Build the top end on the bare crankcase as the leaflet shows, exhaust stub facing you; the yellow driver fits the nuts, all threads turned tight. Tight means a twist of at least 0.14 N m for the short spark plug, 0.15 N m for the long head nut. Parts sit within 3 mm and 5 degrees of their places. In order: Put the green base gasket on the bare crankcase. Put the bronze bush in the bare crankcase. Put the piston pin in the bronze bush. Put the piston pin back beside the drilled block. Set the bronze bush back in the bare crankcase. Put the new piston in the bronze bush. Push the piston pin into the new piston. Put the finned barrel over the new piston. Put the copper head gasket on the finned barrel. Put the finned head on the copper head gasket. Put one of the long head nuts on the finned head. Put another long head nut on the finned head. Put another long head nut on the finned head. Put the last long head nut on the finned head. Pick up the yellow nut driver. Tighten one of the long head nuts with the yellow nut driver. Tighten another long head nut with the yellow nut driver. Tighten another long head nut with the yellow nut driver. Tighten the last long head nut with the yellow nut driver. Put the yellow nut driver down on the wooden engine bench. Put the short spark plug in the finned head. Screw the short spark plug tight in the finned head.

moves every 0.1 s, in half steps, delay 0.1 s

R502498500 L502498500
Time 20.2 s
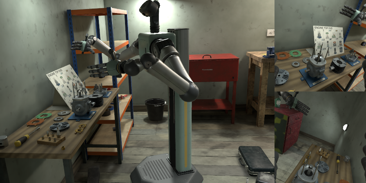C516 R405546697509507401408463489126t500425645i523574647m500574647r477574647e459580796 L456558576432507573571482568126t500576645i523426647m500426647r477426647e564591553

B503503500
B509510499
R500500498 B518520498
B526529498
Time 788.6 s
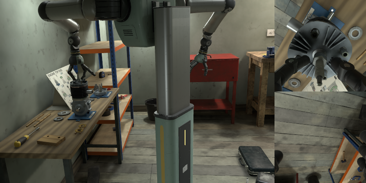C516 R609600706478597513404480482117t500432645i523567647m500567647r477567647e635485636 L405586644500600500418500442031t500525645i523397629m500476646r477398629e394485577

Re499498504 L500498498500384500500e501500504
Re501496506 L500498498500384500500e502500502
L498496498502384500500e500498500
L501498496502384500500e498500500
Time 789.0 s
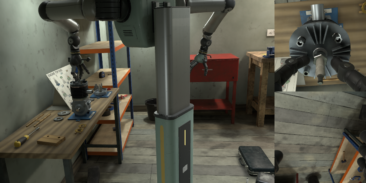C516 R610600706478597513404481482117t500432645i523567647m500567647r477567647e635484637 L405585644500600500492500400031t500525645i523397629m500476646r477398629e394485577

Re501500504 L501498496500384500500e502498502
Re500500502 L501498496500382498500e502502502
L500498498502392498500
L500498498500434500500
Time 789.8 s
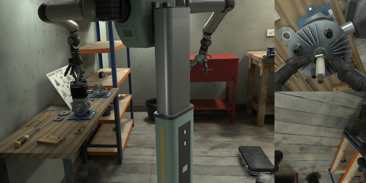C516 R609600706478597513404481482117t500432645i523567647m500567647r477567647e635484637 L405585644500600500578500437031t500525645i523397629m500476646r477398629e394487576

L500504498500510500500t500496500m500504500
L501504496500518500500
L501500496500530500500t500496500m500504500
L501498496500560500500t500496500m500504500e503482507
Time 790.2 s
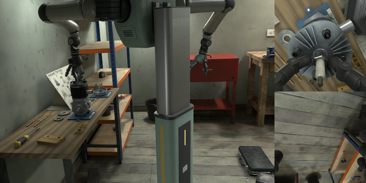C516 R609600706478597513404481482117t500432645i523567647m500567647r477567647e635484637 L405586644500600500568500427024t500522644i523397629m500480646r477398629e394487577

L501498496500588500500t500496500m500504500
L500498498500602500500t500496500m500499500e508472512
L500498498500606500500t500496500m500499500
L500498498502604500500t500499500m500504499
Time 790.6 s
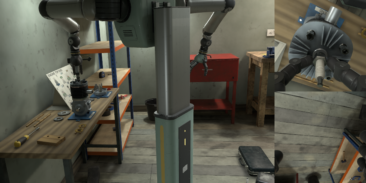C516 R610600706478597513404481482117t500432645i523567647m500567647r477567647e635484637 L405586644500600500502500400020t500519645i523397629m500481647r477398629e395481578

L500500498502604500500t500493497i500502502m500514495r500504503e508474510
L498498498500604500500t500487495i500505505m500522491r500506505
L498498498500606500500t500485494i500508506m500523490r500506505
L498498498500604502500t500485494i500507506r500506505e513470513
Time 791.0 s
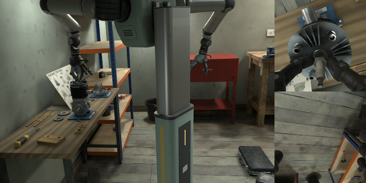C516 R610600706478597513404481482117t500432645i523567647m500567647r477567647e635484637 L406586644500600500430500428016t500518644i523402634m500484646r477402633e397475580

L500498498500606502500i500506505r500506505
L498498498500606500500t500485494i500507505r500507505e507490508
L498498498500606500500r500507504e500500500
L500498498500604500500r500506504e502498502
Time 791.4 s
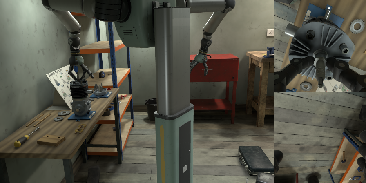C516 R610600706478597513404481482117t500432645i523567647m500567647r477567647e635484637 L405586643500600500400500500016t500517644i523411640m500484646r477410639e398472582

L500498498500606500500i500504502r500506504e502500502
L500498498500604500500i500504502r500507504e502500502
L501498496500604500500i500504502r500503502e500500500
L501498496500606502500i500505502e500500500
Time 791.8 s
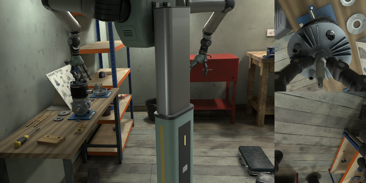C516 R609600706478597513404481482117t500432645i523567647m500567647r477567647e635484637 L405586644500600500429500571016t500517644i523415642m500484646r477417643e399472582

L501498496500606500500i500505502r500501500e502500502
L501498496500606500500i500505502r500500499e500502500
L501498496502606500500e502498502
L501498496500606500500i500503501r500503501e502498502
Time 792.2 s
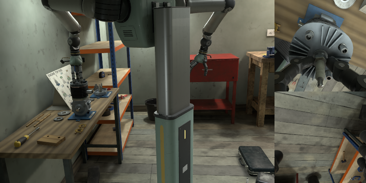C516 R609600706478597513404481482117t500432645i523567647m500567647r477567647e635484637 L405586644500600500502500600016t500517644i523421644m500484646r477417643e398471582

L501498496500606502500r500505502e502500502
L501498494500604500500e502500502
L501498494500606500500e500500500
L501498494500604500500e500500500
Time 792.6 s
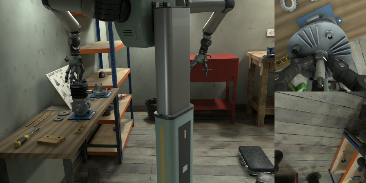C516 R609600706478597513404481482117t500432645i523567647m500567647r477567647e635484637 L405586644500600500573500569016t500517644i523423645m500484646r477422644e399471582

L501498494500604500500e500502500
L501498494500606500500
L499498494500604500500
L499498494500586502500
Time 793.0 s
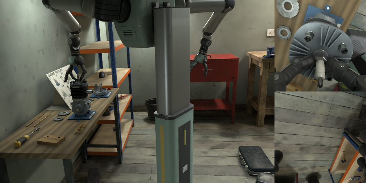C516 R609600706478597513404481482117t500432645i523567647m500567647r477567647e635484637 L405586644500600500600500497016t500517644i523423645m500484646r477422645e400469583

L499498494500568502500
L501498496500560500500e528460523
L501498496500548500500e544446534
L499498494500524500500
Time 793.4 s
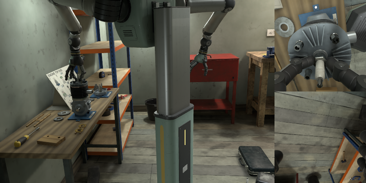C516 R609600706478597513404481482117t500432645i523567647m500567647r477567647e635484637 L405587644500600500588500453016t500517644i523423645m500484646r477422645e406461588

hold
hold
hold
L499498496500496500500t500492497m500513495e505498505
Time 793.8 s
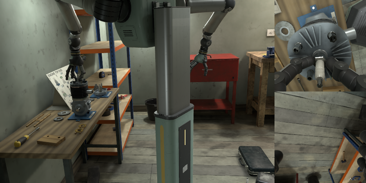C516 R609600706478597513404481482117t500432645i523567647m500567647r477567647e635484637 L405587643500600500587500451016t500517644i523423645m500484646r477422645e406460588

L499498496500490500500t500499500m500501500e505498505
L499498496500484500500t500501500m500499500
L499498496500476500500
L499498496500458500500t500501500m500500499
